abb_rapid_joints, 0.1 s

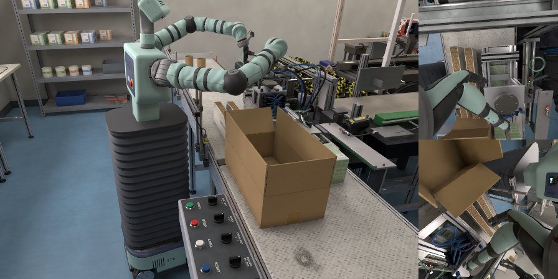R joints 66 75 -41 93 -94 101 14, 507 -271 364, 65 34 -68, -74 46 -48, 81, tips 13 -10 103, 18 89 104, 3 90 105. L joints 110 41 -95 71 -80 69 -28, 608 16 376, 49 -73 -47, 27 -39 88, 81, tips 13 10 103, 18 -89 104, 3 -90 105. Torso joints 316. Base. Camera -284 -1454 780, 34 82 -46, 92 -38 0
T_ROB_R: MoveAbsJ [65.6,75.2,-41.0,93.2,-94.3,100.9,13.6], vmax, fine, tool0;
T_ROB_R: g_MoveTo 80.6;
T_ROB_R: Set_thumb [12.7,-10.4,103.3];
T_ROB_R: Set_index [17.8,89.0,104.3];
T_ROB_R: Set_middle [3.4,89.7,104.8];
T_ROB_L: MoveAbsJ [110.2,41.4,-95.2,71.2,-79.5,69.4,-28.2], vmax, fine, tool0;
T_ROB_L: g_MoveTo 80.6;
T_ROB_L: Set_thumb [12.7,10.5,103.3];
T_ROB_L: Set_index [17.8,-89.1,104.2];
T_ROB_L: Set_middle [3.4,-89.6,105.2];
Set_torso [315.6];
Set_base [0.0,0.0,0.0];

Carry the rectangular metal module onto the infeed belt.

T_ROB_R: MoveAbsJ [68.1,73.0,-43.2,91.0,-96.0,101.9,4.3], vmax, fine, tool0;
T_ROB_R: Set_thumb [12.6,-10.3,103.3];
T_ROB_R: Set_middle [3.3,89.5,104.9];
T_ROB_L: Set_thumb [12.8,10.3,103.3];
Set_base [0.0,0.1,0.0];
